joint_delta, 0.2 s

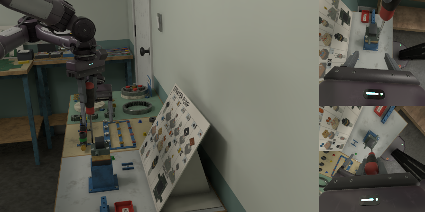R joints 146 -7 -125 90 -44 56 59, 437 77 297, -1 0 -100, -72 -69 1, 29. L joints 117 65 -119 115 -51 29 61, 453 159 187, 3 -57 -82, -100 -6 1, 78. Torso joints 727. Base. Camera 539 -1042 646, 10 94 -33, 99 -11 -3

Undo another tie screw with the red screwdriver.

R523490472517566502248471 L500499500499500501500500 B500500500
